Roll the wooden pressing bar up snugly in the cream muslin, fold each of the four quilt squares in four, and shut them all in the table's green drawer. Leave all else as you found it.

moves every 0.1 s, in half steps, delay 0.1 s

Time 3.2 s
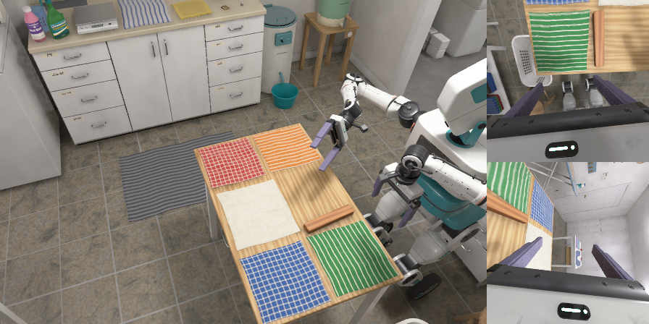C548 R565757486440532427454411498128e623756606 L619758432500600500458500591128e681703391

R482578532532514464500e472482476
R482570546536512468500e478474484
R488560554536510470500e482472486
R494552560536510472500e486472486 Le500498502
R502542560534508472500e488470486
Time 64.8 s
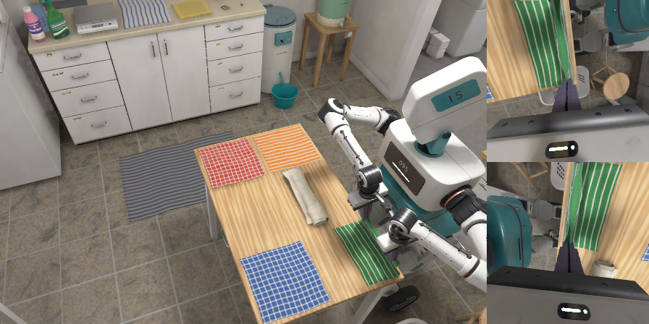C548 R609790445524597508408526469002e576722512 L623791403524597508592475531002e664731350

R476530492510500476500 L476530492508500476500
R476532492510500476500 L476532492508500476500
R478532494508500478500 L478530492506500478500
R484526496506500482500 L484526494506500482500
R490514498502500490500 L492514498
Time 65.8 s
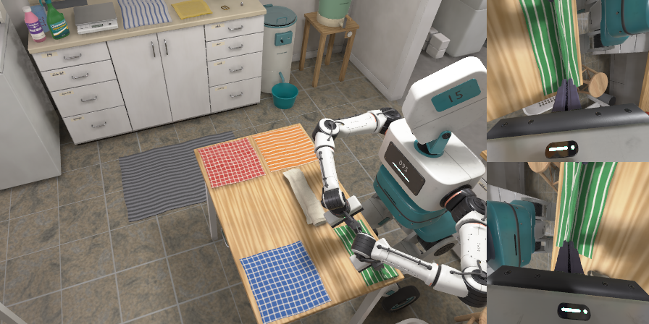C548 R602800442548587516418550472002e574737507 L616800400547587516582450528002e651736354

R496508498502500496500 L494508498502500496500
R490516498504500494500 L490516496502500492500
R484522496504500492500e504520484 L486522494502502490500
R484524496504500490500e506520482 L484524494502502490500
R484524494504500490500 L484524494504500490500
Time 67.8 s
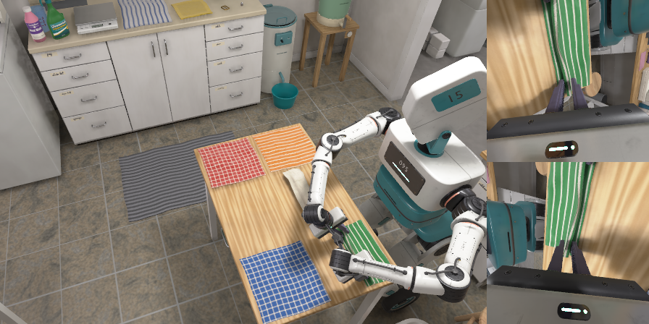C548 R593808439558579520425562475018e578747496 L607808397558579520575439525018e638742360

R476502492 L476502492e482498514
R478500492 L476502492e484496514
R476500492 L476500492e484498514
R478500492 L476498492
R480498494 L480498494
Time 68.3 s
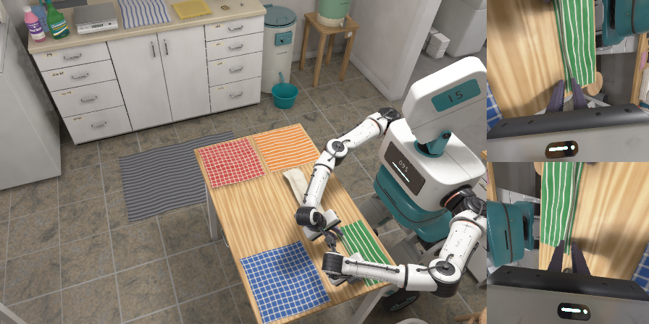C548 R586808437559579520426562475018e583749489 L601808395558579520575438525018e633742364

R482494498500500502503 L484496494498500502503
R478484508498500510500 L492488494496498506500
R472474520494500518509 L496480494492494510509
R468462532490500526500e450434586 L498472494488490516500
R468454542490500532514e458422596 L498468492486490520505
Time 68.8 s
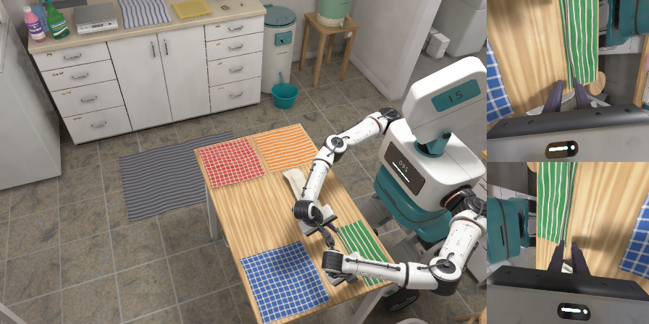C548 R580803441548586516419551472027e578741498 L598804393551584518578446532027e636738363

R470450548488500534500e468424598 L500464492486488522500
R472452548488500532504e480434596 L500466492486488522504
R476458544490500528500e490444578 L500470492488488518500
R480466534492500522500 L500476494492490514500
R488482520496498512500 L500486496496496508500
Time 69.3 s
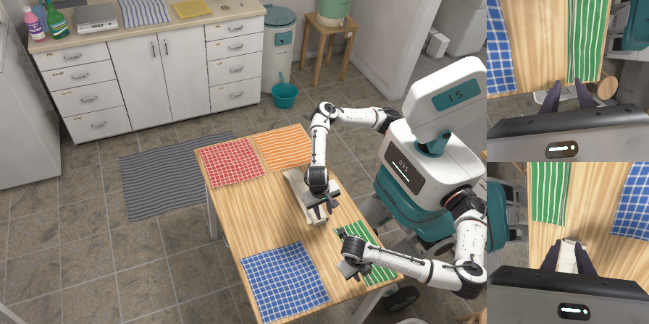C548 R572791452522597507408523469036e573724521 L598796391533594512582465546036e646731357

R496494506500498504500
L500500500500500500500
hold
R500500500500500500500 L500500502
R496502500 L500502512496492500500
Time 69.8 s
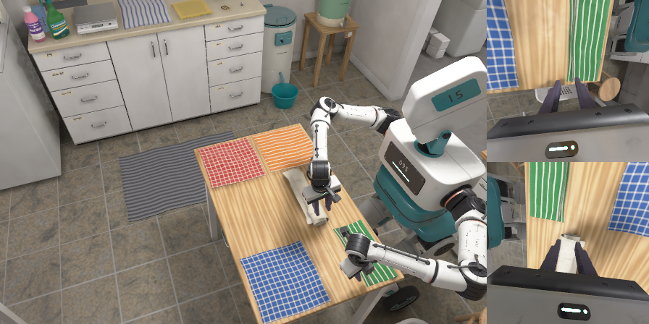C548 R572790453520598507407521468036e573724522 L598795391532594511582467546036e647731357

R490502498498500502500 L502504524492484502500
R486500496 L502502534490480504500
R486500494498500504500 L502502538490476504500
R484502494498500504500 L502502542490474504500e496484508
R482502494496502504500 L504502544490472504500e498482508
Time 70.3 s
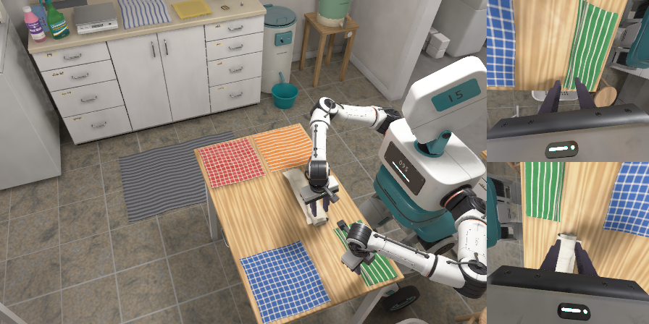C548 R568790452517598505407518468036e573724522 L599796400527596508572474564036e646728358

R482500494 L504502546490472506500e494484510
R482500494498500504500 L502502548490470506500e492484510
R480502494496500504500 L502504550490468506500e488484514
R478502494496500504500 L504504552490468506503e488482516
R478500494496500504500 L504504554490466506500
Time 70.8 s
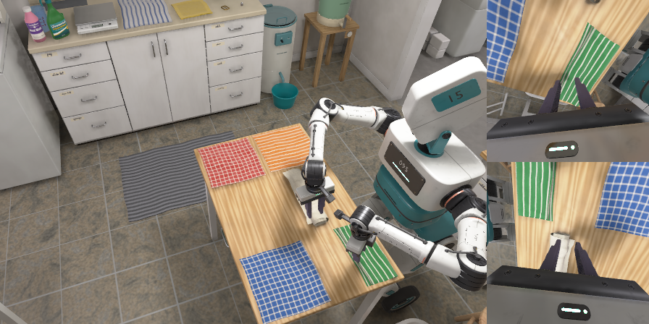C548 R563791450514599502406514468036e573725522 L600797413520598505552485584036e643724362

R482500492496500504500 L504504552490466508500
R480502492496500504500 L502504552492466508500
R480502494498500506500 L502504552492466508500
R482502494498500506500 L502504550492464508500
R482500494 L502504548494466508500
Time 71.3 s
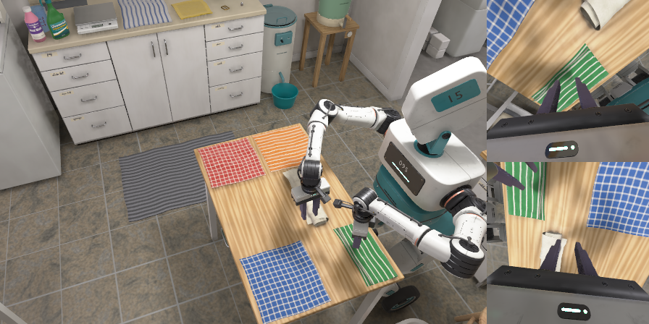C548 R558791448510599499406509468036e573725521 L600798427511599501523497597039e638718369

R482500494496500504500e502496496 L502506546496466506500e482474532
R484502494 L502508544496466506500e482474534
R486500496498500504500 L502508542494468508500
R486504496 L502510540496470506500
R488504494498500504500 L502514538496470506500
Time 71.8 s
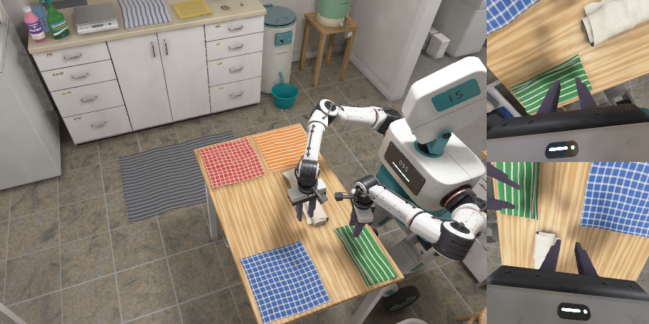C548 R553791447507600497406506468036e573725520 L601800439505600498492502600039e633712378

R490504492 L504520536496470506500
R492504492 L504528532498470506500
R494506492500500502500 L502536526498474504500
R496506492 L500536518500484502500
R498504494 L500530508500494502500
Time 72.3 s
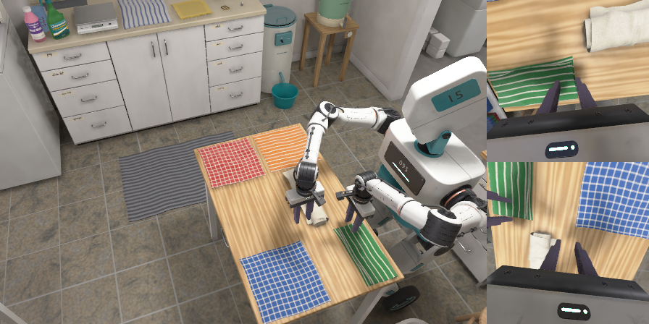C548 R551793445505600497405504468036e573726518 L601808447502600496469505595039e627711386

R498504496 L500526502e492504510
R498502498 L500522500
L500512500
hold
hold
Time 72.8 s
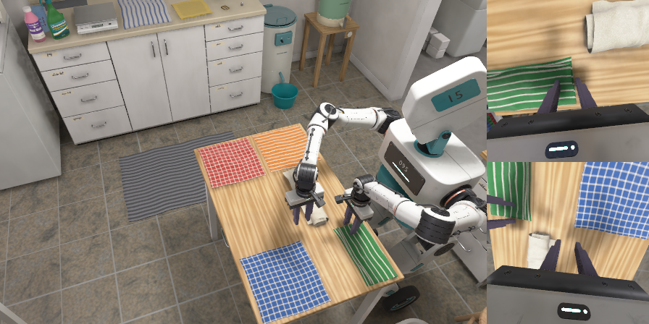C548 R551793444505600497405504468036e573726517 L601812447501600496468504595039e626712387

hold
L500500498500500500496
L500500498500500500491
L500500498
L502500498500500500487
L502500496
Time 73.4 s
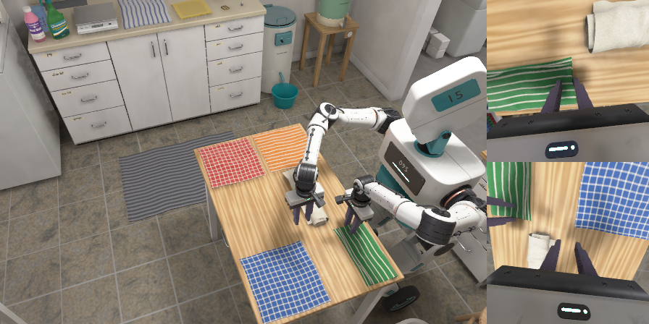C548 R551793444505600497405504468036e573726517 L602812447501600496468504595026e626712387

L502500494500500500494
hold
L500502496500500500495
L500500494
L502502494500500500495
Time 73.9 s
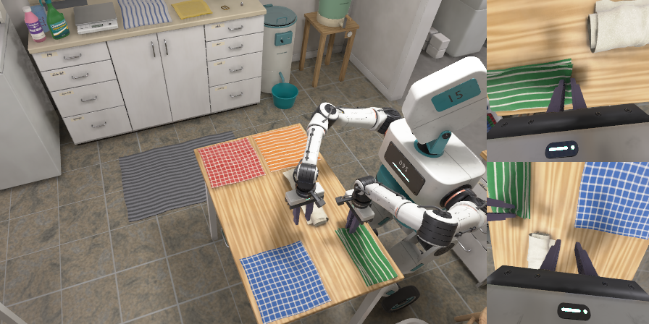C548 R551793444505600496405504468036e573726517 L602812446501600496468504595015e627712385

L502502494
L502502494500500500497
L502502494
L502502496498500500495
L502502494
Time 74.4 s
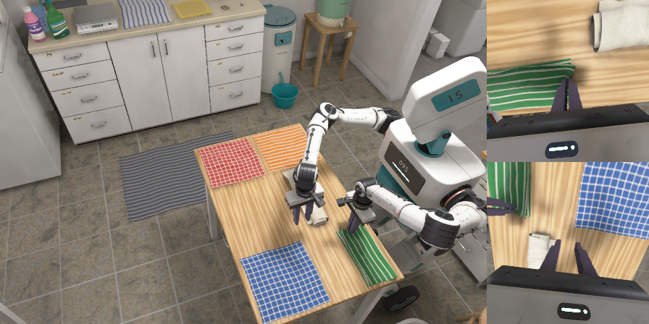C548 R551793444505600497405504468036e573726517 L603812444501600496468504595002e628712384

L502502494
L502502494
L502502494
hold
hold
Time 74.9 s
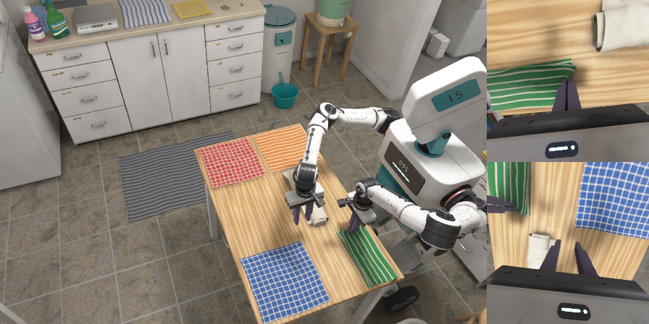C548 R551793444505600497405504468036e573726517 L603812443501600496468504595002e628712384

hold
L500490498
L502476496
L502466496502500500500
L502464496
L502464494
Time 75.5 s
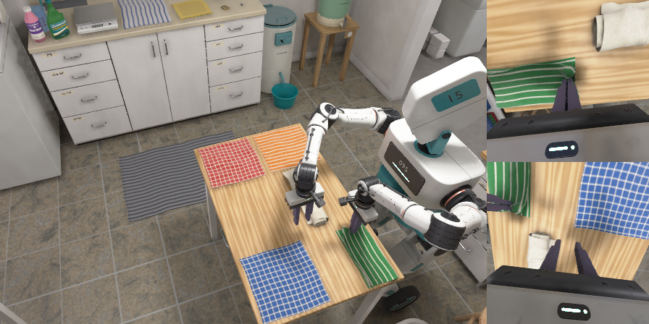C548 R551793444505600497405504468036e573726517 L603807442501600496468504595002e632710381

L502464492502498500500
L504466490
L504468488504500500500e526488482
L504468484504500502500
L508470480504500502500
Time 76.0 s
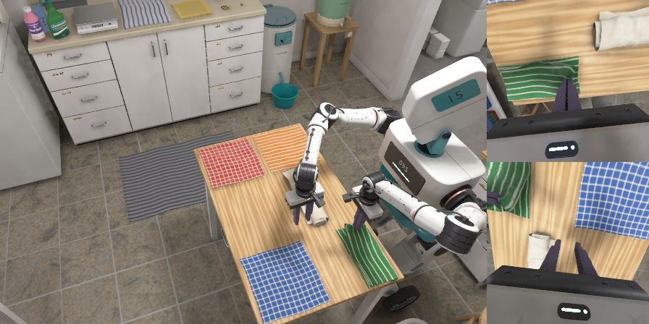C548 R551793444505600496405504468036e573726517 L604798440500600499468501595002e638707376

L508472478506500502500
L508476478506500502500
L508482474506500502500
L510484472508500502500
L512486468510500502500
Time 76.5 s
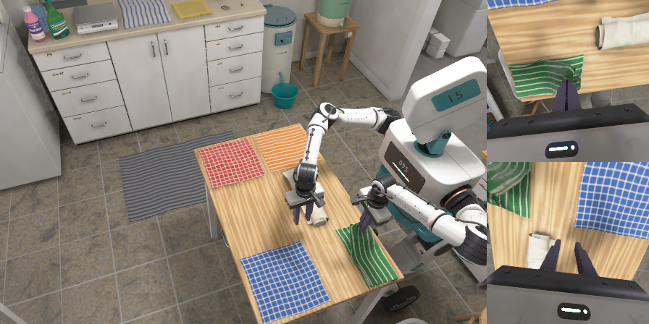C548 R551793444505600496405504468036e573726517 L606791433498600504468495595002e648709367

L512488466510500502500
L510492468508500502500
L508494474508500502500
L504496484504500502500
L502500494
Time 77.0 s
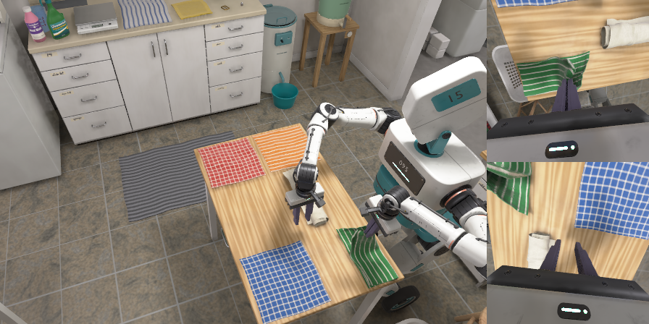C548 R551793444505600496405504468036e573726517 L609788425496599513468486594002e659715358

hold
hold
R524502504490502498495
R552502508480502496488
R568502514476500494500e488498586
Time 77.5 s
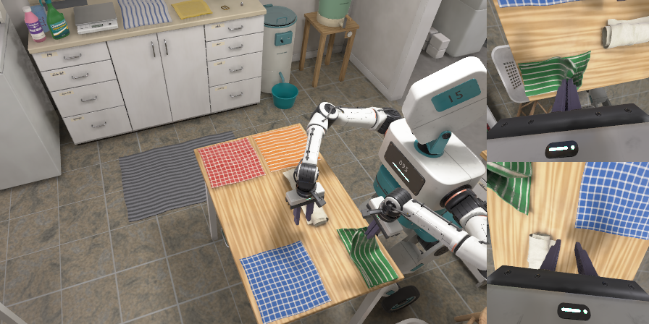C548 R555794445506599492405503468033e572726525 L609788425495599513468486594002e659715358

R578502514474500494493e494498590
R582504514470500492500e496508594 L500500500
R582504516470500490496
R574504514472500490500
R566504508474500492500
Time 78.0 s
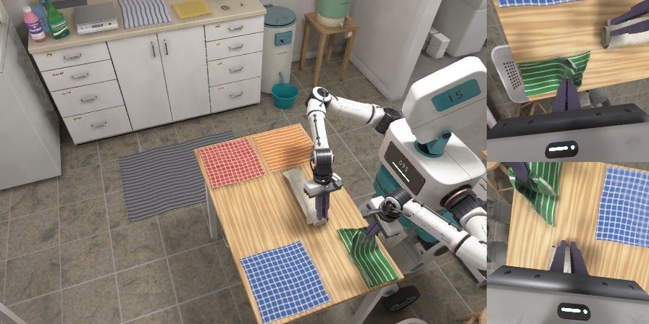C548 R576794449512593466405500468013e571729549 L609788425495599513468486594002e659715358

R552510504478500492500
R538516502482500492500
R528528500484500492500
R524538500484500494500e504528528
R522542498486498494500 Le502496502
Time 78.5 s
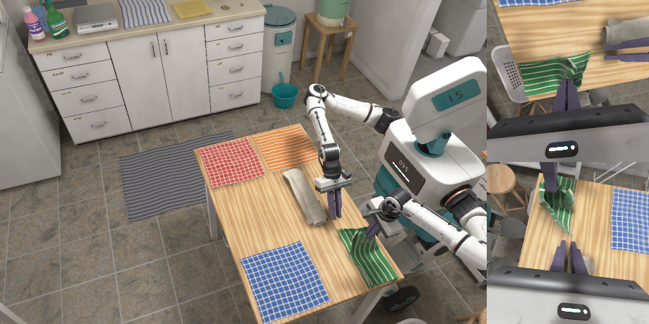C548 R587799450517584449405500468013e572737560 L609788425495599513468486594002e659715358

R518540496488498496500
R514532494490500496500
R510524490492500498500
R508514482494500498500
R508510478496500498500
